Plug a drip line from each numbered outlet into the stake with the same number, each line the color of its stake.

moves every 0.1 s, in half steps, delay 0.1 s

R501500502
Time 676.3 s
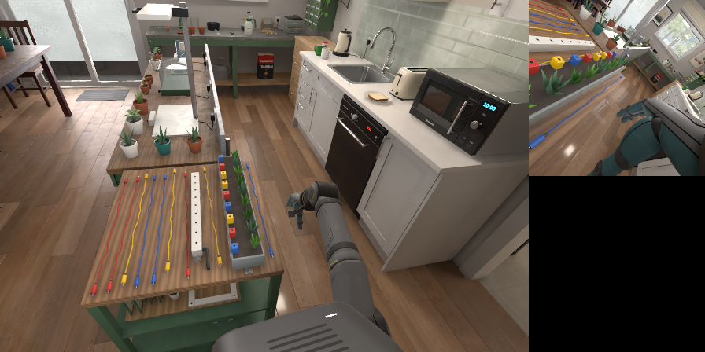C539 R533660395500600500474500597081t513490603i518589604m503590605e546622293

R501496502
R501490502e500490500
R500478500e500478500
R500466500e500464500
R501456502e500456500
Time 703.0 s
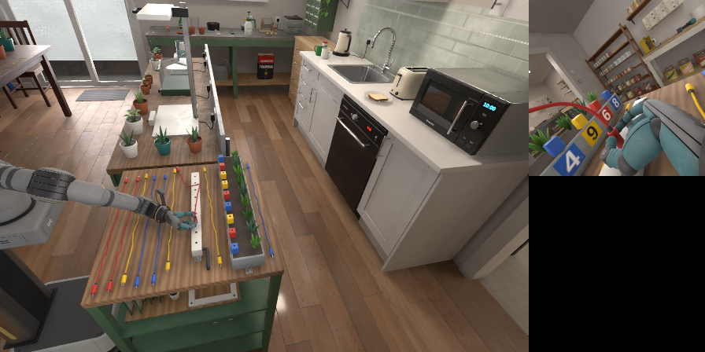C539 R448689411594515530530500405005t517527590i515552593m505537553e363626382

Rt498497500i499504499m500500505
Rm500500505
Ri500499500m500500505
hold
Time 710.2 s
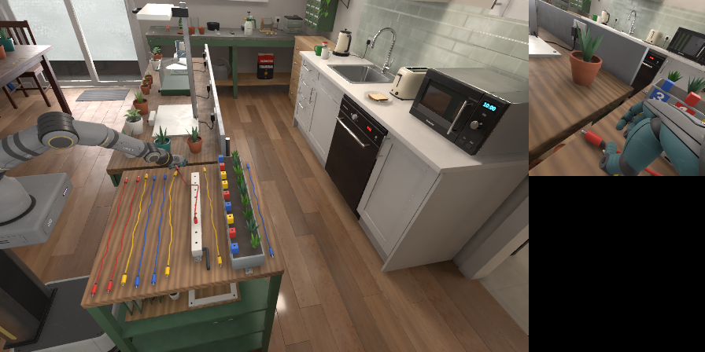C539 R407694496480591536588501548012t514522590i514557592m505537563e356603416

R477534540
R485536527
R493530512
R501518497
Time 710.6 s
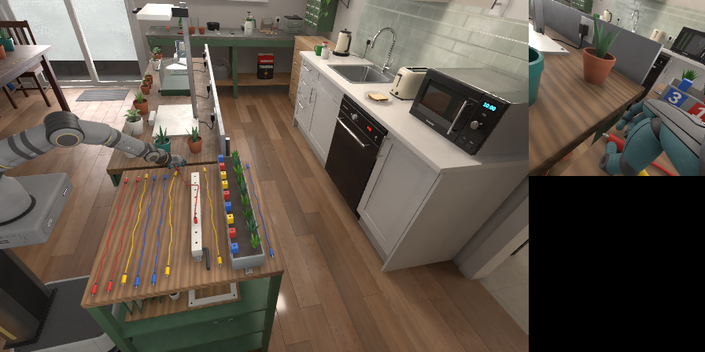C539 R403700503480591536588500548012t514522590i514557592m505537563e354607423

R505506487
R511500480
R511500480
R507500486
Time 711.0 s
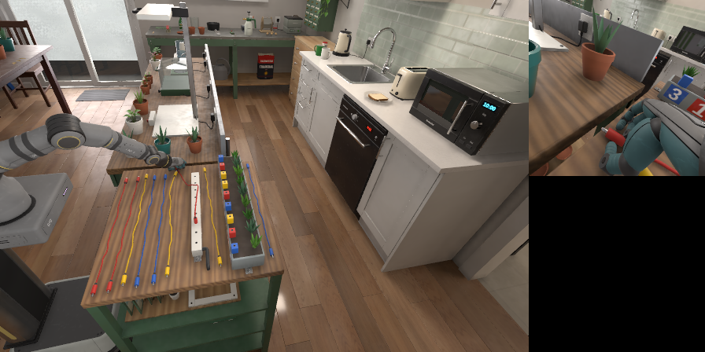C539 R404701501480591536588500548012t514522590i514557592m505537563e355608423

hold
R502498496
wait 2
Rt500503500i500497500
Rt501505500i501495500
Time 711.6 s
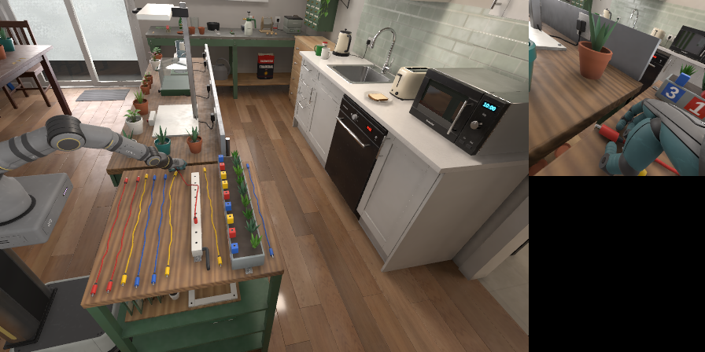C539 R405701500480591536588500548012t514522590i514557592m505537563e356608421

Ri501495500
Ri501495500
Ri500495500
Rt500501500i500495500
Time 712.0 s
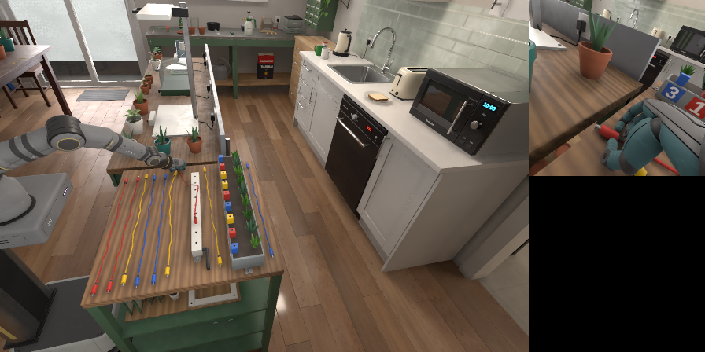C539 R405701500480591536588500548005t515526590i515552592m505537563e356608421

Ri500499500
Rt500503498i501495497m500500499
Rt501509495i502491494m500500497
Rt502513493i503487492
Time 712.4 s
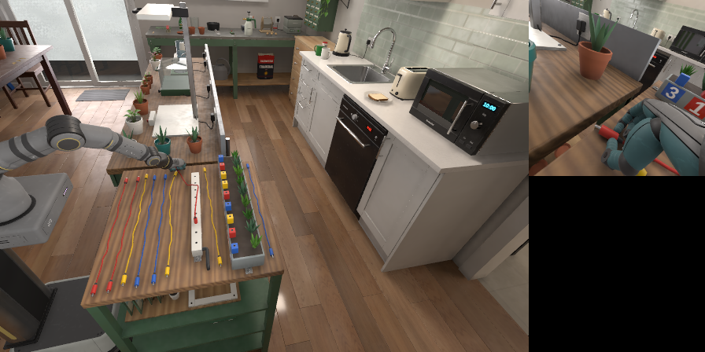C539 R405701500480591536588500548003t515527590i515549592m505537563e356608421

R501494497t501512494m500500497
R504468495t501514493i503487492m500500497
R510434490499498498500
R526398475492494488500m500500497
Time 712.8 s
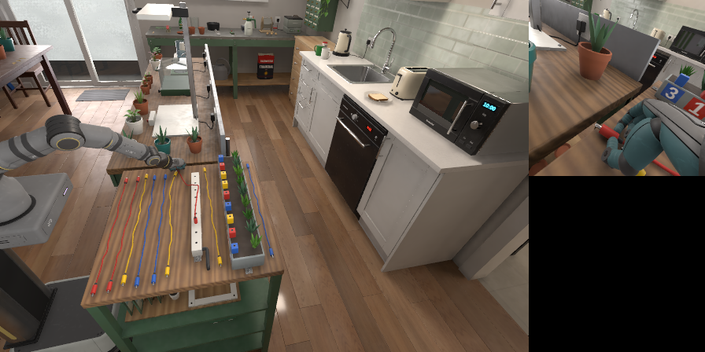C539 R405700500480591536588500548002t515528590i515548591m505537559e356607421

R543378461484490477500
R561376444474484465500
R570384436467480455500m500500498
R578400430462476448500
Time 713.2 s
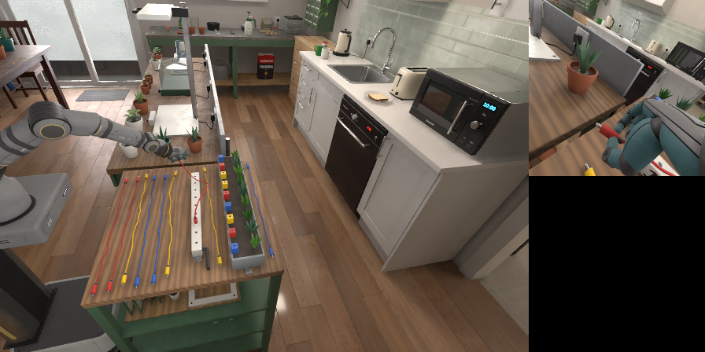C539 R412681494490596527585494553002t515528590i515548591m505537556e351595417

R580414426461476447500
R582428425460476448500m500501498
R582438425458476446500
R582448425460476445500
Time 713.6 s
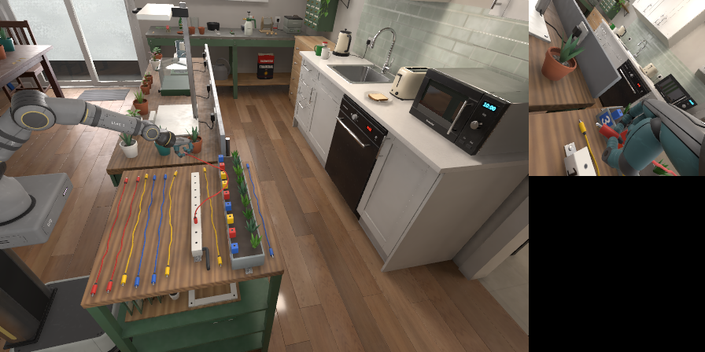C539 R427665481519598505572483567002t515528590i515548591m505537554e346588415

R582458425460476445500
R582468422461476447500
R582474422461476447500
R584484421460476445500
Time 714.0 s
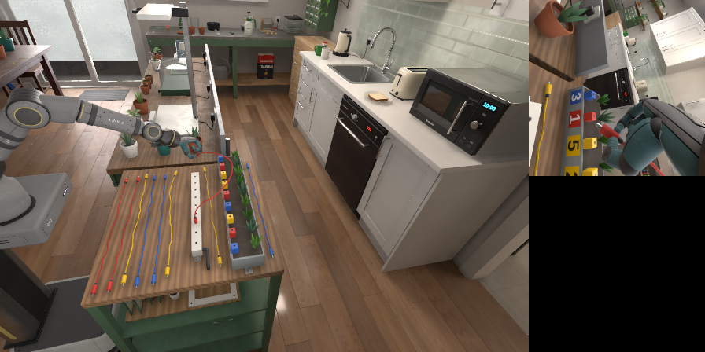C539 R443657467550585488554480582002t515528590i515548591m505538553e345587415

R584494421460476445500
R586508420460476445500
R586522420461476447500
R582546425467480455500
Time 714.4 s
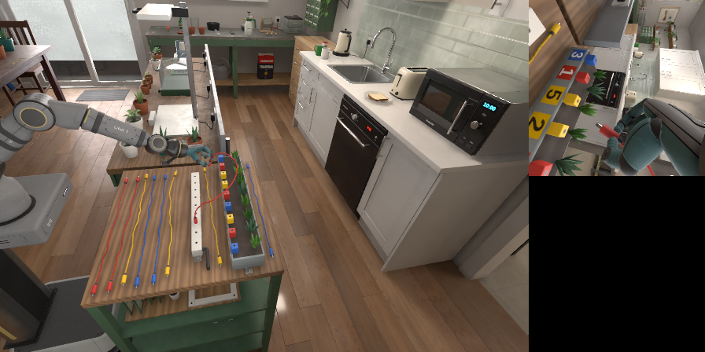C539 R459654453578560480535486593002t515528590i515548591m505538553e348591418

R571564434474484462500
R549570452484490477500
R527564472
R511542488
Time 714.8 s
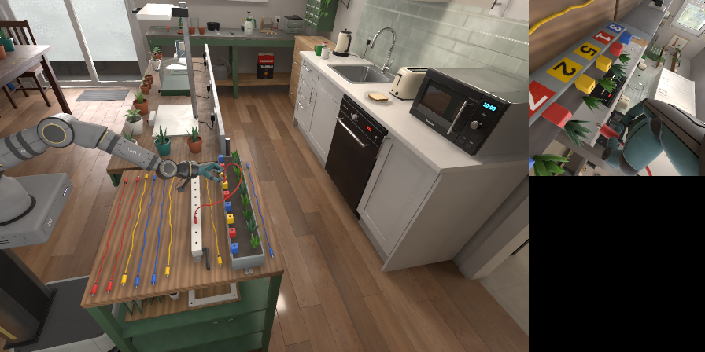C539 R472663441591536481522496597002t515528590i515548591m505538553e356606419

hold
hold
hold
hold
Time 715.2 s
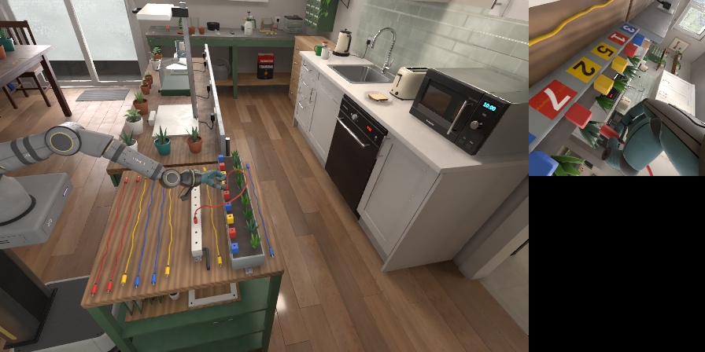C539 R473669440592534481522497598002t515528590i515548591m505538553e358611418

hold
hold
hold
hold
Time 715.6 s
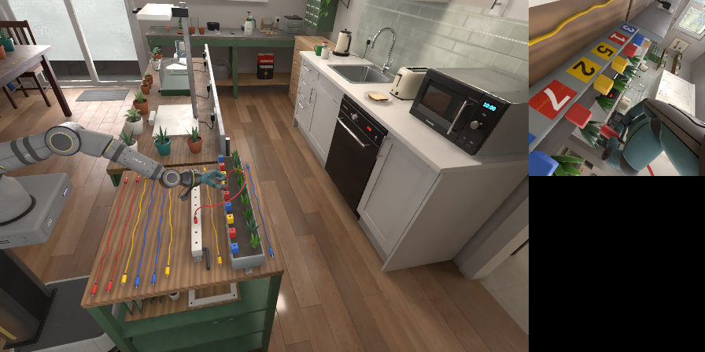C539 R473669440592534481522497598002t515528590i515548591m505538553e358611418

hold
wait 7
R499508498498500497500
R498514497497500495500
R498518497497500495500
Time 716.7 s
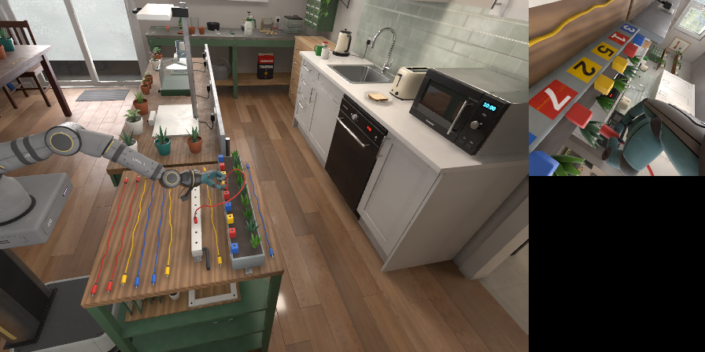C539 R473669440592533480522497598002t515528590i515548591m505538553e358611418

R499514498
R499514498
R499512498
R499514498
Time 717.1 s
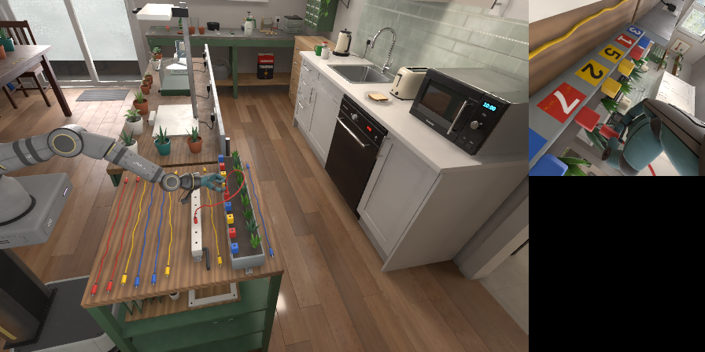C539 R473672439593532480522498598002t515528590i515548591m505538553e359613419

R501514497
R501512497
R501510497
hold
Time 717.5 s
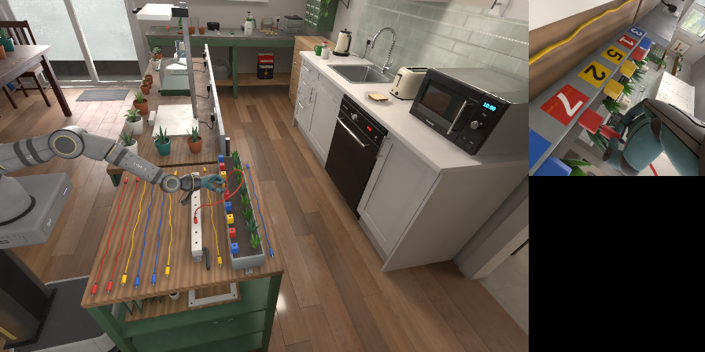C539 R473673439593531480522497598002t514528590i515548591m505538553e359614419

hold
hold
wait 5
R501506497t504519488i504481486
R501508497t504522486i505479484
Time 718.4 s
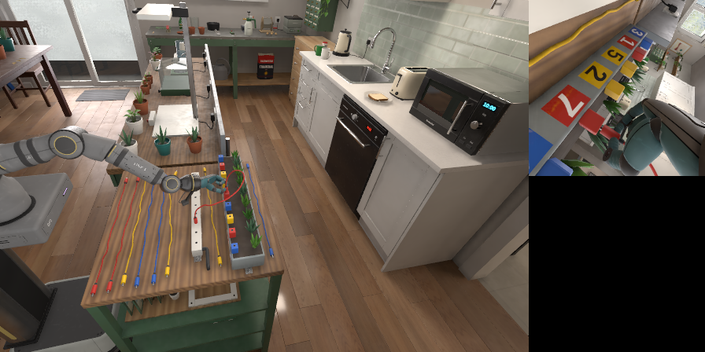C539 R473673439593532480522498598002t514528590i515548592m505538553e359615419

R501512497t504523485i505478483
R499516496
R499522496
R501524494
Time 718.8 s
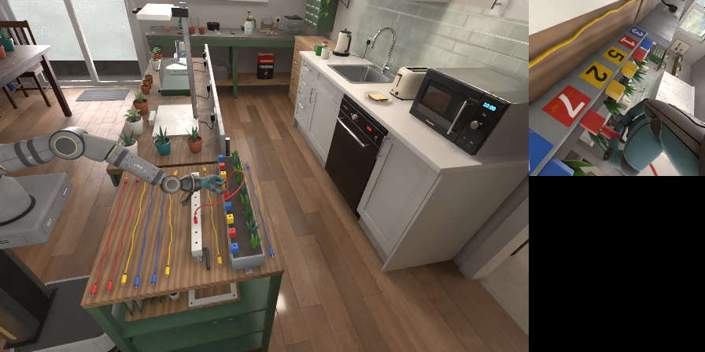C539 R473674439593531480522497598001t514529590i515548592m505538553e359615419

hold
hold
R501512497
R502504499
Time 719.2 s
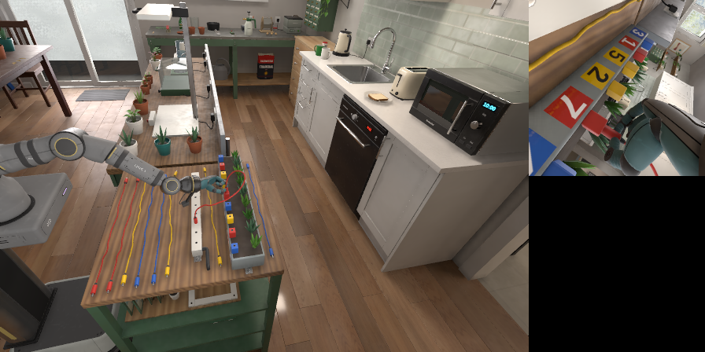C539 R473674439593531480522497598001t513529590i515548592m505538553e359616419

R502500499
R500496500
hold
hold
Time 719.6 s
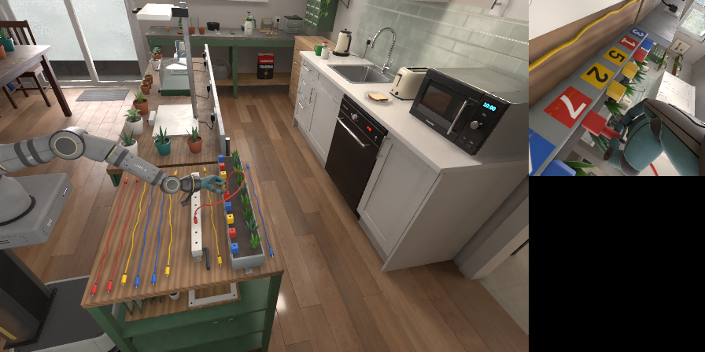C539 R473674439593532480522497598001t513529590i515548592m505538553e359615419

R502498499
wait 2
Rt503518489i504482487
Rt501506497i501493497
Rt500499500i500501500
Rt500499500
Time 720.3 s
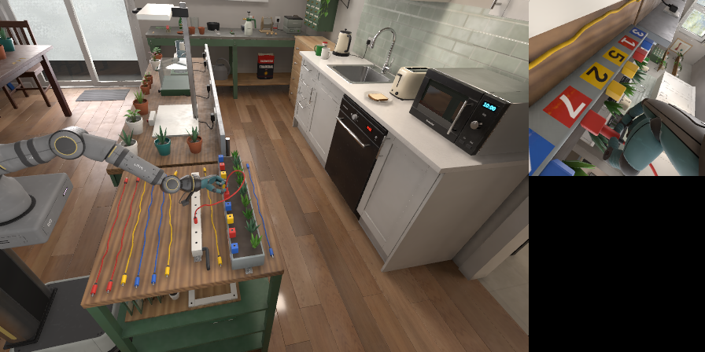C539 R473674439593532480522498598001t514529590i515548592m505538553e359615419

Rt500498500i500502500
Rt500498500i500502500
Rt499494500i499507500m500500501
Rt500492501i499509499m500499505
Rt500496500i499506499m500500505
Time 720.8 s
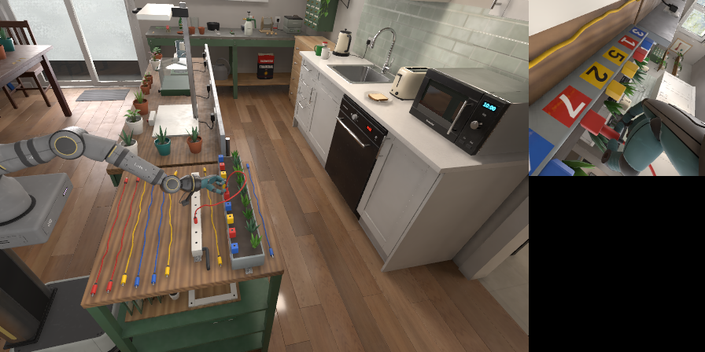C539 R473674439593532480522498598007t514525590i515552592m505538553e359615419

Rt501500500i500502499m500500505
Rm500500505
Ri500499500
R494498499
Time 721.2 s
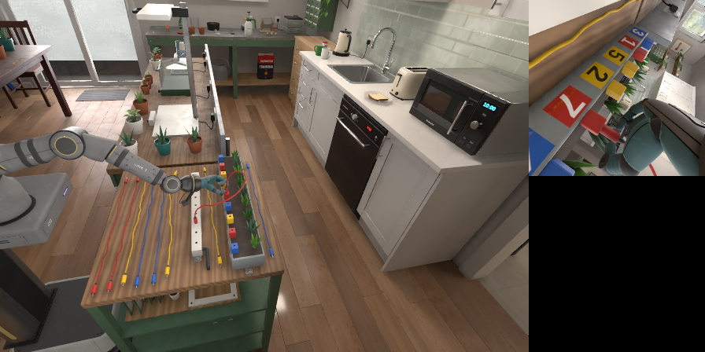C539 R473674439593532480522498598013t514522591i515557591m505537559e359615419

R471488503m500500501
R440474504501504502500m500500501
R416464494510518510500
R407462474521534520500
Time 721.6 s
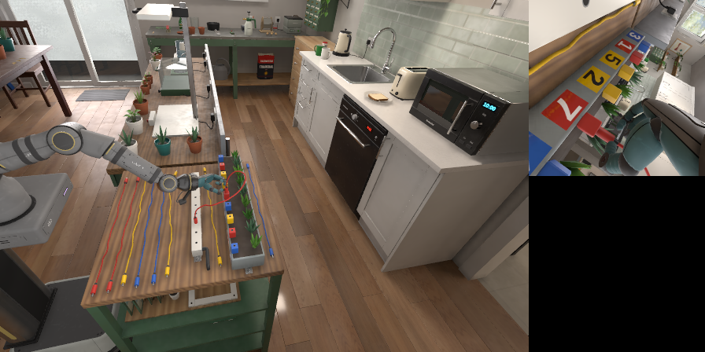C539 R469672440593532480522497597012t515522590i514557591m505537562e357610421

R412470446528548527500
R424482424530554530500
R436494403530556533500
R445504387531556535500
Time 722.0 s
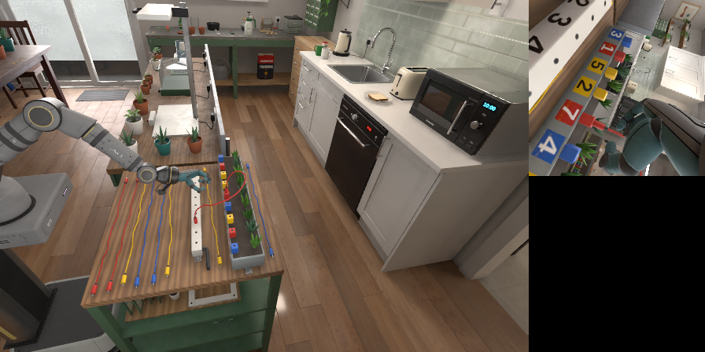C539 R453667432580548464546489588012t515522590i514557591m505537562e347593423

R449514372533556534500
R454520365531556532500
R458528357530554530500
R461534354527550530500
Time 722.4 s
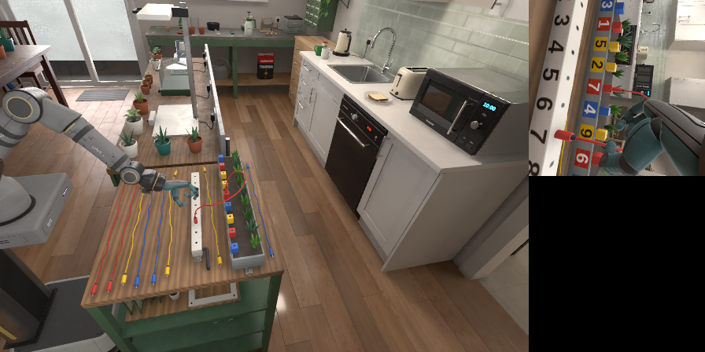C539 R443670411554569453575486565012t515522590i514557591m505537562e343585417

R463542353526548528500
R467548356525546526500
R471554365524542525500
R475556379522538521500
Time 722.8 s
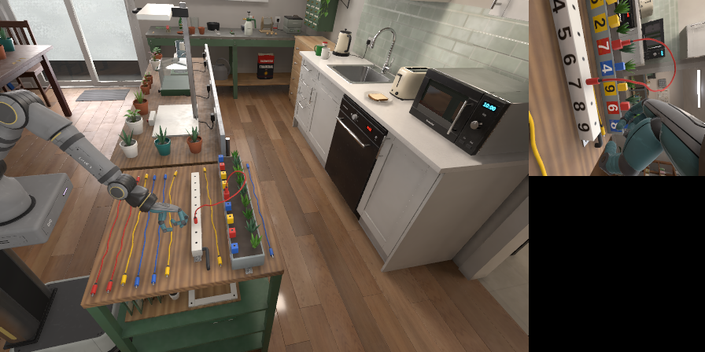C539 R436677385526585454592492538012t515522590i514557591m505537562e345584406

R482554410516528516500
R488550443510516510500
R495532472
R497516488501502502500
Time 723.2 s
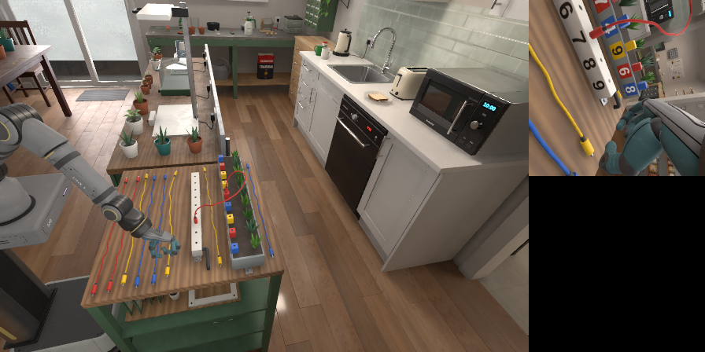C539 R432687368509591460598499520012t515522590i514557591m505537562e350588395

hold
hold
hold
R502510496500502500500
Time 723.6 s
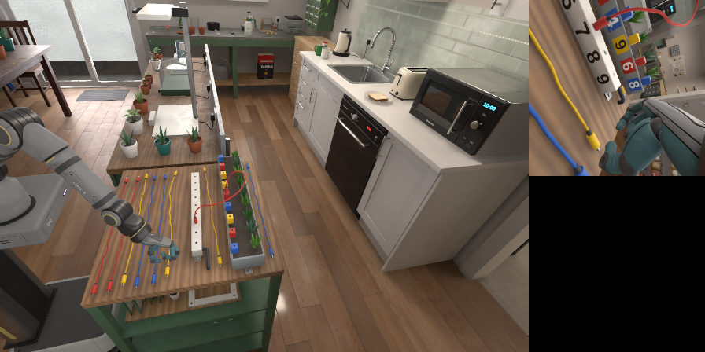C539 R431690366507591460598500519012t515522590i514557591m505537562e350589393

R501526494
R503542493
R501552494
R499548496
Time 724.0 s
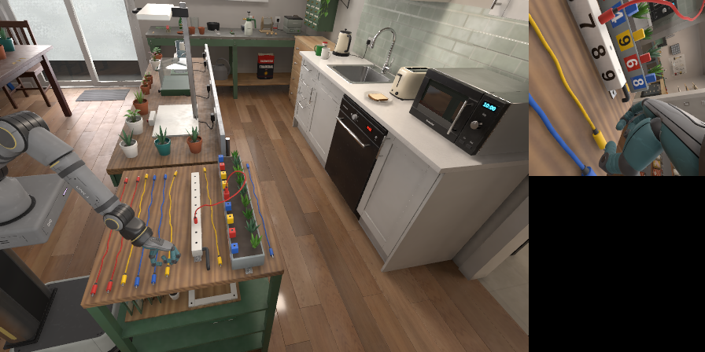C539 R431694365507591460598500518012t515522590i514557591m505537562e352592393

R499538498
R500520500
hold
hold
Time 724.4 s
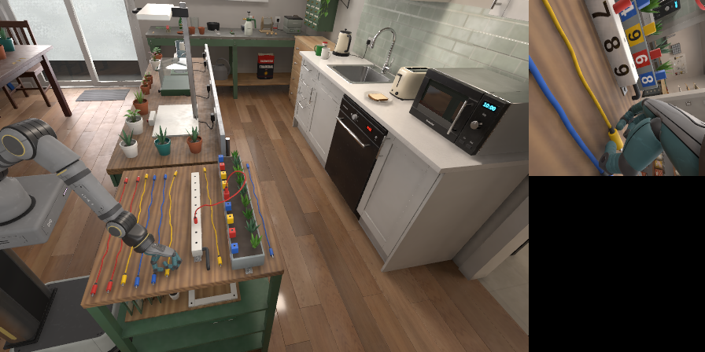C539 R431701365507591460598500518012t515522590i514557591m505537562e355596393

R500500500
hold
Rt500502500i500497500
Rt500505500i500495500
hold
Ri501495500
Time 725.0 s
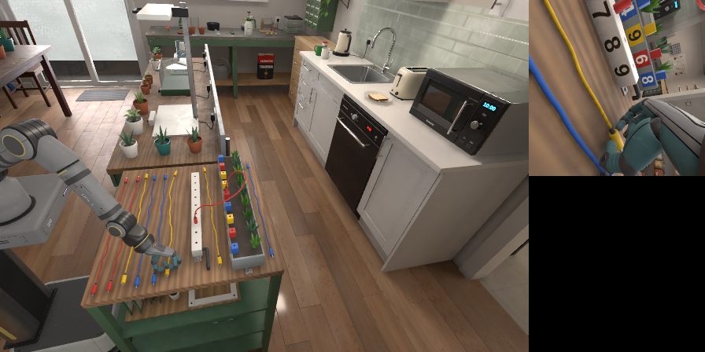C539 R431701365507591460598500518009t515524591i515554591m505537562e355596393

Ri501495500
Rt500501500i501495500
Rt500497500i500499500
Rt500503497i500496497m500500499
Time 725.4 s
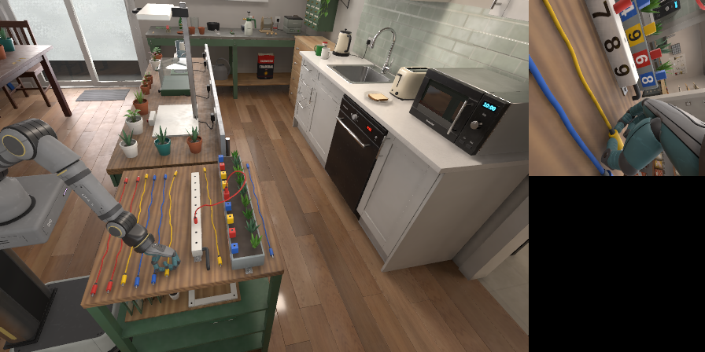C539 R431701365507591460598500518004t515527591i516549592m505537562e355596393

Rt501510495i501491494m500500497
Rt502514493i503488493
R500494500m500500497
R502466499t502514493i503487493m500500497
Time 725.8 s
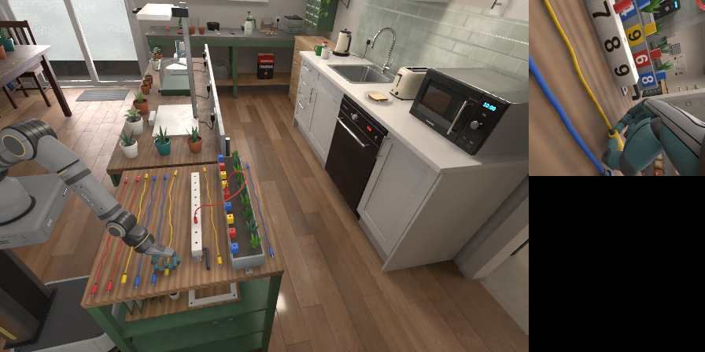C539 R431701365507591460598500518003t515527590i515548591m506537560e355596393

R503432501
R505392504505504497500t501515493i503487492m500500497
R508366509513510494500
R512358511528518484500
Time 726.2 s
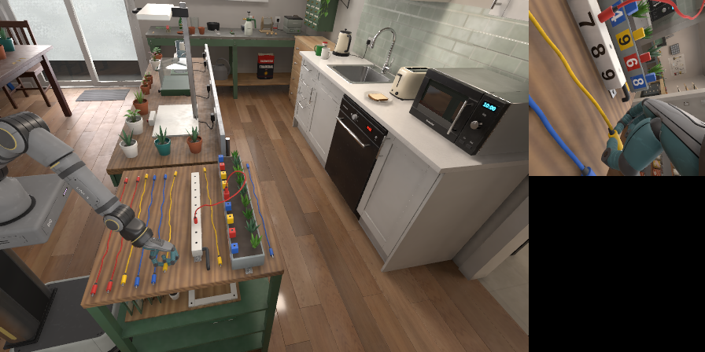C539 R432691365507592461599499517003t515527590i515548592m506537557e351590393

R516366513540526477500m500500498
R519390514547532470500
R520412518552534470500
R520434518552534467500m500501498
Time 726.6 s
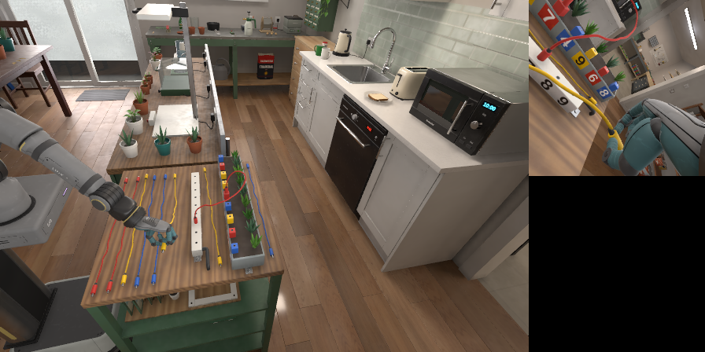C539 R435668368515597479599485502003t515527591i515548592m506537554e340579389

R520450518553534468500
R520464518553534468500
R521474520553536468500
R519486521552536467500
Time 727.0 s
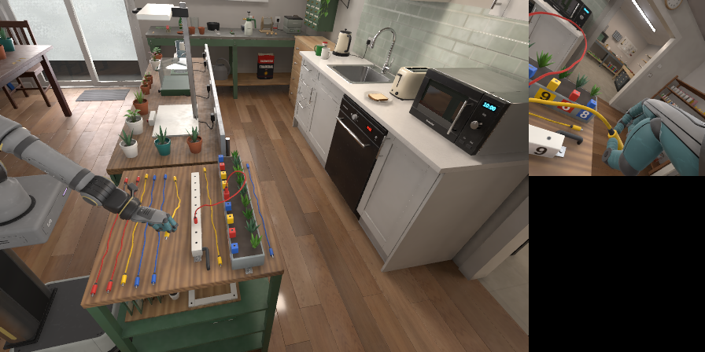C539 R439658373532595505592470474003t515527591i515548592m506538552e335577382

R519494521552534467500
R519502521552534467500
R520508523552534467500
R519516524552534467500
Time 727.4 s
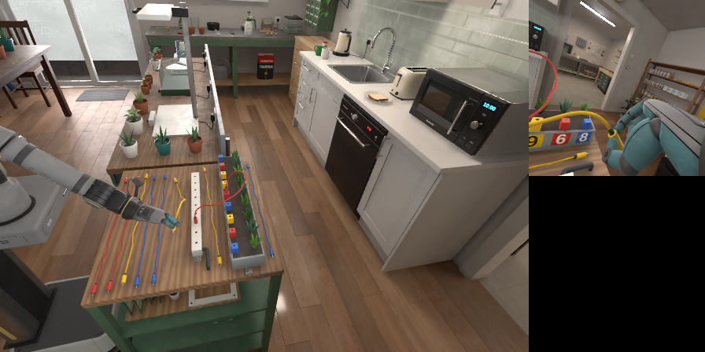C539 R443655377553581525576467445003t514527591i515548592m506538552e335579376

R520524525552534467500
R520534525553534468500e540562463
R520542525553534468500
R520554525553536468500
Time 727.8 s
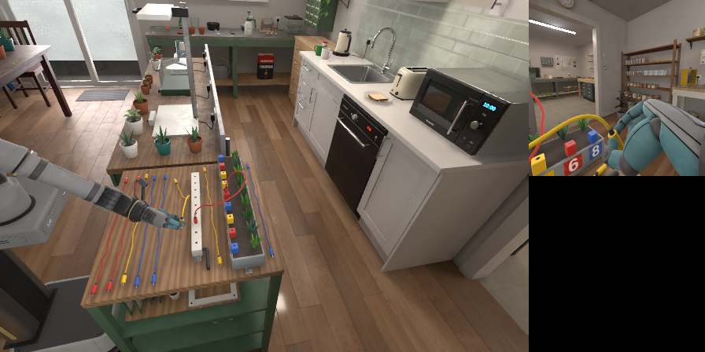C539 R447658382573558534556476421003t514527591i515548592m506538552e341587370

R520566525551534468500
R520586525544530472500
R519598524533522477500
R512594518518514488500
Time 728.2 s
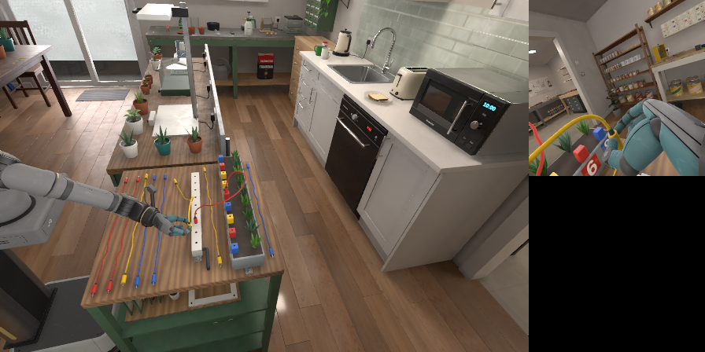C539 R451669386589532532535495407003t514527591i515548592m506538552e351604366

R507576510508506494500
R502546503
R500520500
hold
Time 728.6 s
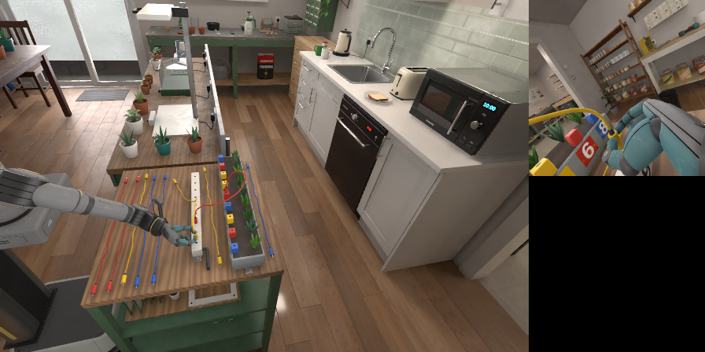C539 R453683388593525529529501404003t514527591i515548592m506538552e357617369

hold
R499504498495500511500
R497508499494500519500
R497510499492500517500
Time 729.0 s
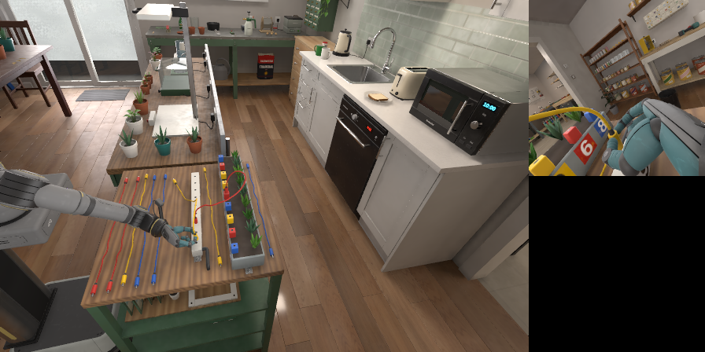C539 R453684388592526529529501404003t514527591i515548592m506538552e357618369

R498512501
R500512500498500504500
R500514500
R500514500
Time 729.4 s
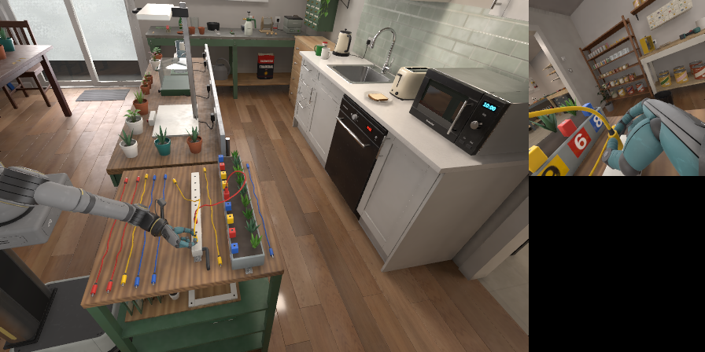C539 R452686388590534528529500404003t514527591i515548592m506538552e357616370

R499516503
hold
hold
R499508503
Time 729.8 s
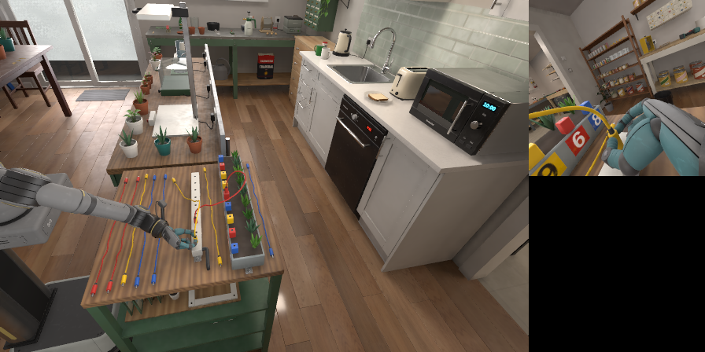C539 R452687388590534527529500404003t515528590i515548592m506538552e357618370

hold
hold
Rt502520488i504481486m500500501
R502510503t503522485i505479483
R502516503t503524484i505478482
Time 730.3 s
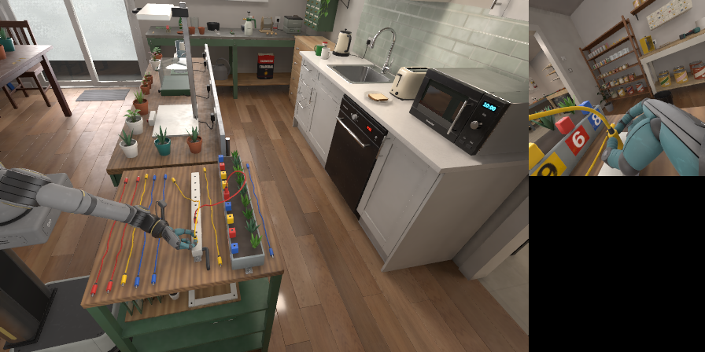C539 R452687388590534527529500404003t515528590i515548592m506538552e357618370

R501522504
R501526504m500500499
R498526504
R498526504
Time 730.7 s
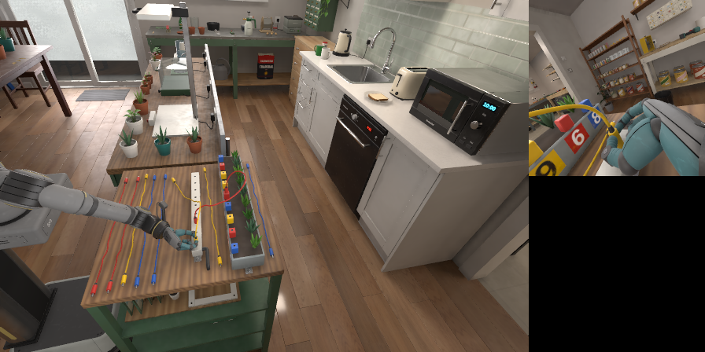C539 R453689388590533527529499404002t517529590i516548592m506538553e358619370

hold
R498512501
R498502501
R498498501
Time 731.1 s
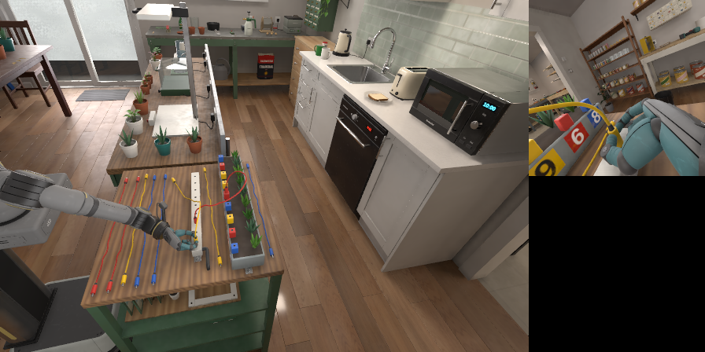C539 R453689388590533527529499404001t518530589i516548592m506538552e358620371

R499496498
R499496498
hold
hold
